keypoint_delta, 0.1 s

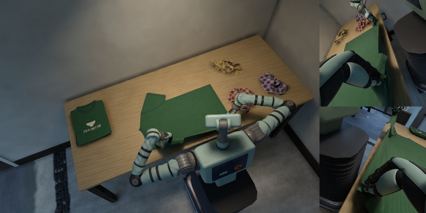R 378 1530 733, 15 91 -39, -97 6 -24, 0, tips 12 29 105, 18 41 105, 7 43 106. L -67 1428 561, 6 99 -16, -73 -7 -68, 0, tips 11 -30 106, 18 -43 106, 2 -43 106. Base. Camera 2394, -8 86 50, 100 9 0

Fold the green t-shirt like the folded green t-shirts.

R500500501504500501495501499t505533483i498480489m497489494 L499501502505499502498498496t506464482i497522488m502513493 B500500500
